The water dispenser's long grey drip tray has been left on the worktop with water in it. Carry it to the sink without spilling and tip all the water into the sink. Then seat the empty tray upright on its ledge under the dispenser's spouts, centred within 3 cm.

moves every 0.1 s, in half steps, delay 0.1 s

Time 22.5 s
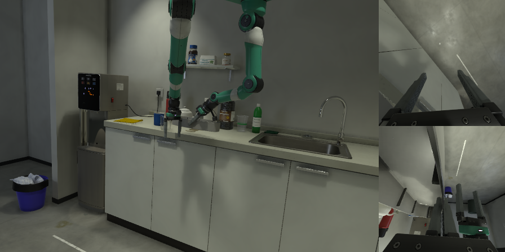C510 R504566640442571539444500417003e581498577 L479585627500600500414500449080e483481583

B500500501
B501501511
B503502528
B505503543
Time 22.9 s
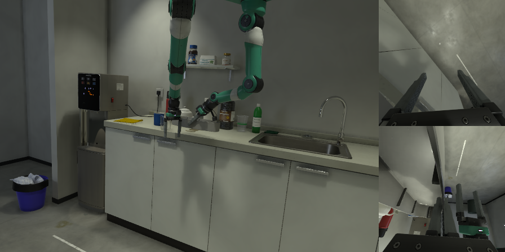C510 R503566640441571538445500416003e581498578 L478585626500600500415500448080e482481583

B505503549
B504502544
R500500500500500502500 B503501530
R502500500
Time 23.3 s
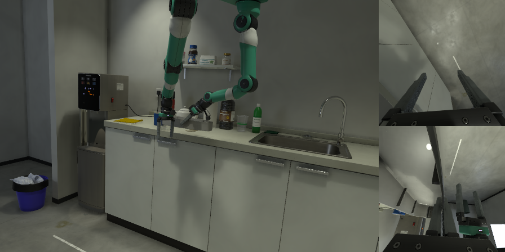C510 R490566637437571530457500410003e576498586 L468585620500600500422500437080e478481577

B503502500
B507503498
B512505499
L500500502 B516507500
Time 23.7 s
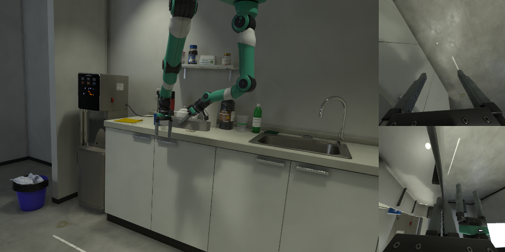C510 R487566636435571529459499409003e574498587 L465585619500600500424500436080e476481577

B520509500
B524511500
B527512500
B531514500
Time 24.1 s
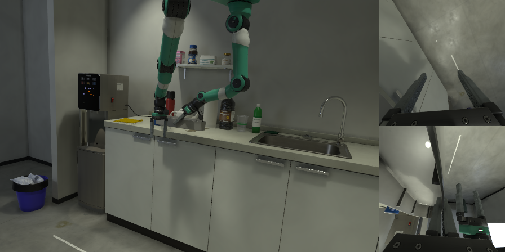C510 R479566641435571529459499409003e566498591 L457585623500600500423500436080e468481581

B535516500
B539517500
B543518500
B546520500
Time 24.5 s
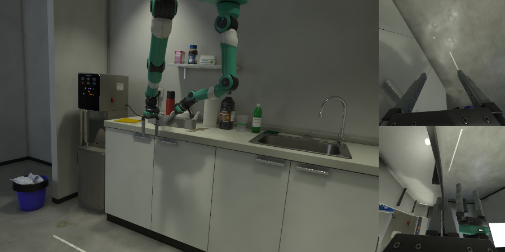C510 R465566648435571529459499409003e551498598 L443585630500600500423500436080e453481588

B549522500
B551523500
B554524500
B557525500
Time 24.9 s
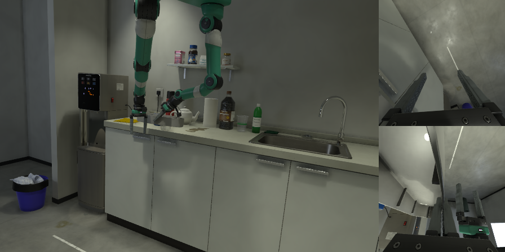C510 R444566658435571529459499409003e531498608 L422585640500600500423500436080e433481598

B559526500
B561527500
B563528500
B565529500
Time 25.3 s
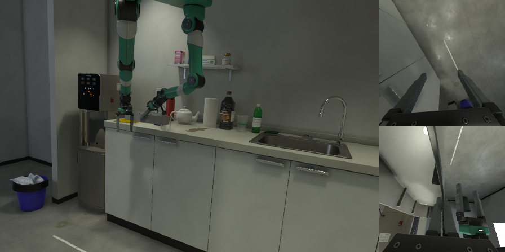C510 R420566670435571529459499409003e506498620 L398585653500600500423500436080e408481611

B567530500
B568530500
B569530499
B569530499
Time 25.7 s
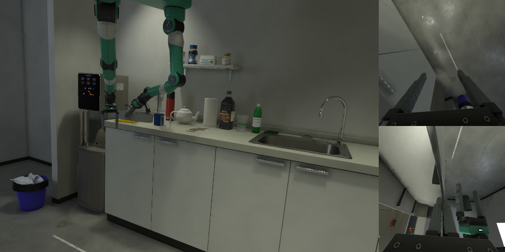C510 R391566684435571529459499409003e478498634 L369585666500600500423500436080e380481624

B569531500
B570531500
B570531500
B569530500
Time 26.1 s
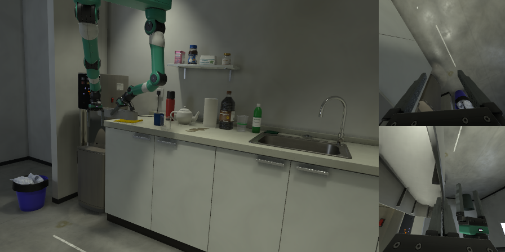C510 R362566698435571529458499409003e448498648 L340585681500600500423500436080e350481639

B568530500
B568530500
B567530500
B566529500
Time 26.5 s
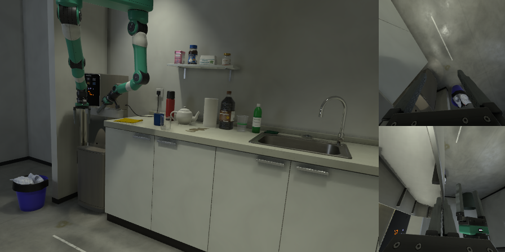C510 R333566713435571529458499409003e419498663 L311585695500600500423500436080e321481653

B564528500
B562527500
B559526500
B557525499
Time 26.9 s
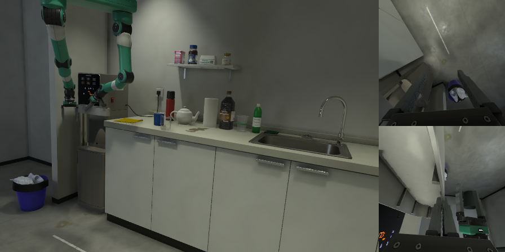C510 R305566726435571529458499409003e392498676 L283585709500600500423500436080e294481667

B555525499
B553524500
B550522500
B546520500
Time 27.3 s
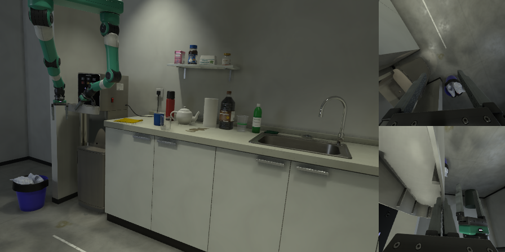C510 R282566738435571529458499409003e368498688 L260585720500600500423500436080e271481678

B543519500
B539517500
B536516500
B532514500
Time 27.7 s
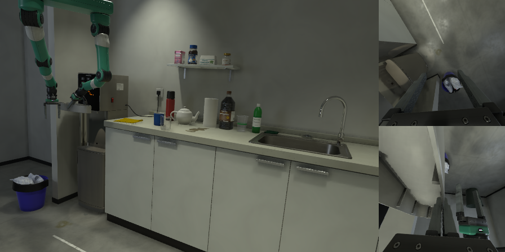C510 R263566747435571529458499409003e350498697 L241585729500600500423500436080e252481687

B529513500
B525511500
B521509500
B516507500
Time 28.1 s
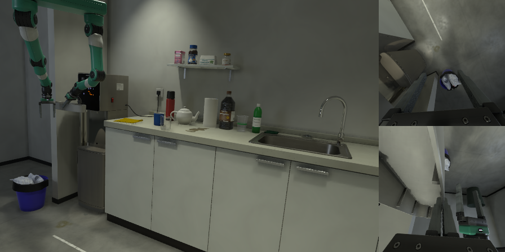C510 R251566753435571529458499409003e337498703 L229585736500600500423500436080e240481694

B512505500
B508504500
hold
hold
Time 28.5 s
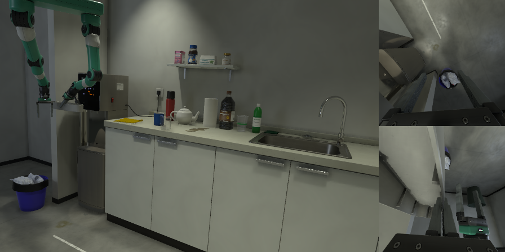C510 R246566756435571529458499409003e332498706 L224585738500600500423500436080e234481696

hold
hold
hold
R500502500 L500502500e500502500
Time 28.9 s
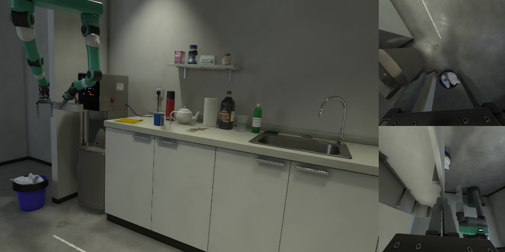C510 R246566756435571529458499409003e332498706 L224585738500600500423500436080e234481696

R500508500e500508500 L500508500e500508500
R500518500e500518500 L500518500e500518500
R500526500e500528500 L500528500e500528500
R500536500e500538500 L500538500e500538500
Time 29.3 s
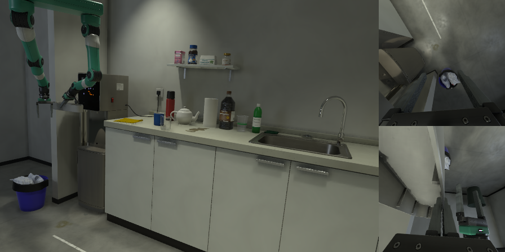C510 R246567756435571529458499409003e332500706 L224586738500600500423500436080e234482696

R500546500e500546500 L500548500e498538508
R500556500e500552500 L500556502e497538514
R500564500e498556501 L500564502e497544514
R500566500e498558501 L500566502e498552508
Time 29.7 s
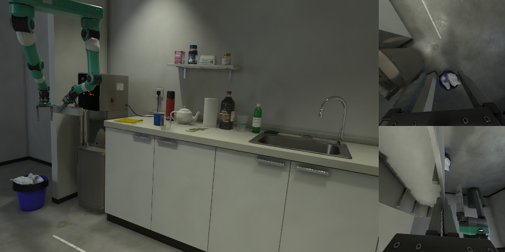C510 R246575756435571529458499409003e332507706 L224594738500600500423500436080e234488697

R502564500e498558501 L500566502e500558502
R502562500e500558500 L500564502e500560500
R501562502e500558500 L500564502e500560498
R500560500e500558500 L500564502e500560498
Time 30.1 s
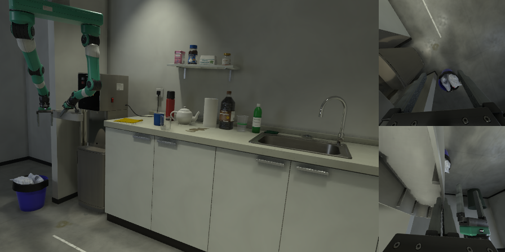C510 R246585756435571529458499409003e331517706 L224604738500600501423500436080e234497698

R500558500e500558500 L500562502e500560498
R500558500e500558500 L499562504e500558500
R500558500e500558500 L500562502e500558500
R500558500e500558500 L500562502e500558500
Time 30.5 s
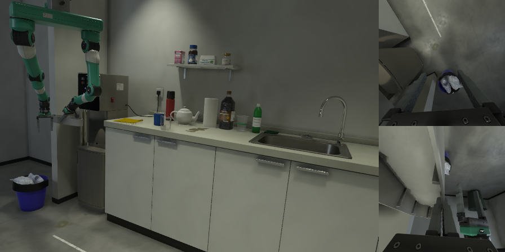C510 R246596756435571529458499409003e331527706 L224614738500600501423500436080e234507698

R500558500e500558500 L500562502e500560498
R500560500e500558500 L500562502e500560498
R500560500e500558500 L500562502e500560498
R500560500e500558500 L500564502e500560500
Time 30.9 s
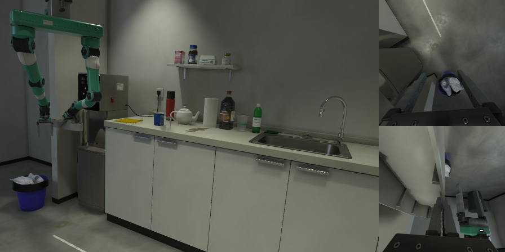C510 R246605756435571529458499409003e331537706 L224624738500600501423500436080e234517698

R500560502e500558500 L499562504e500558500
R502558500e500558500 L499562504e500558500
R502558500e500558500 L499560504e500558500
R502560500e500558500 L500564502e500560498
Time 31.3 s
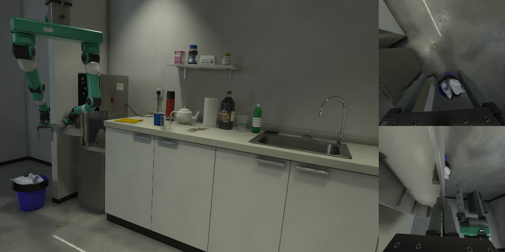C510 R245616756435571529458499409003e331547706 L224634738500600501423500436080e234527698

R500558500e500558500 L500562502e500560498
R500558500e500558500 L500562502e500560498
R500560500e500558500 L500562502e500560498
R500560500e500558500 L500562502e500558500
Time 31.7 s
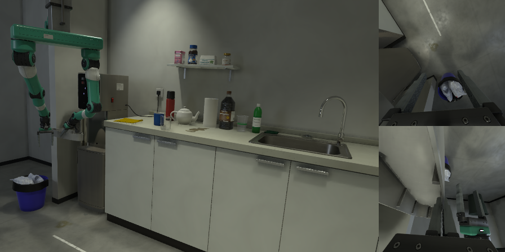C510 R246625756435571529458499409003e331557706 L224644738500600501423500436080e234537698

R500560500e500558500 L500562502e500558500
R500558502e500558500 L500562502e500558500
R500558502e500558500 L500560502e500558500
R500552500e502558499 L500556502e500560498
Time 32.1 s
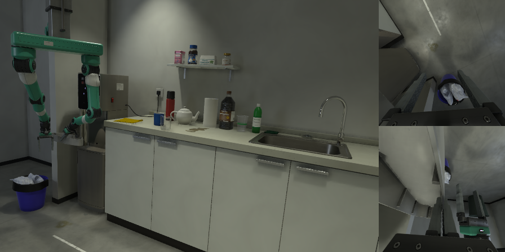C510 R246635755435571529458499409003e331567706 L224654738500600501423500436080e234547698

R500546500e505556497 L500548502e504570484
R500536500e503544497 L500538502e504560484
R500526500e500530498 L500528500e503542488
R500516500 Le501520496
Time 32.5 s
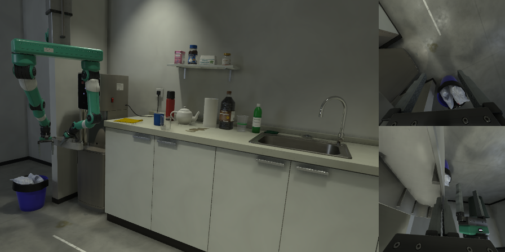C510 R245643756435571529458499409003e332576706 L224663738500600500423500436080e234558697

hold
hold
hold
hold
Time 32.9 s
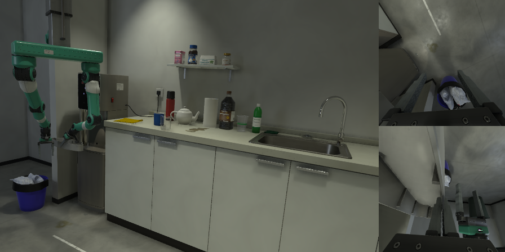C510 R245645755435571529458499409003e332578706 L224664738500600500423500436080e234560696

R506502508
R514504518
R530508538
R542514557
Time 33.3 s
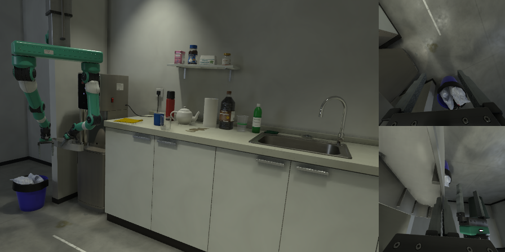C510 R246646756435571529458499409003e332578705 L223665738500600500423500436080e234560696

R557520578
R567524590
R575524598502502499500
R576524601
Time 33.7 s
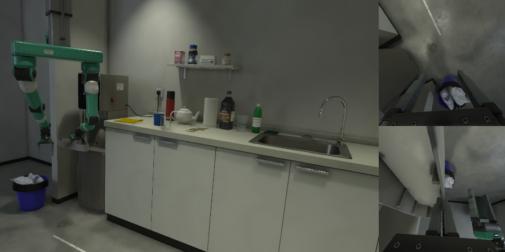C510 R254649767435570528459499409003e327578706 L224665738500600500423500436080e234560696

R574524600
R571526596
R561526587
R551524578501500496500
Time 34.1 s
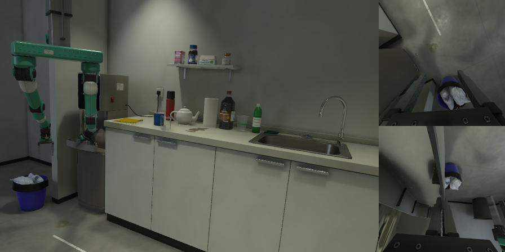C510 R266652784435570529458499409003e322579715 L223665738500600500423500436080e234560696

R541524570
R534522564
R529518557
R525514551
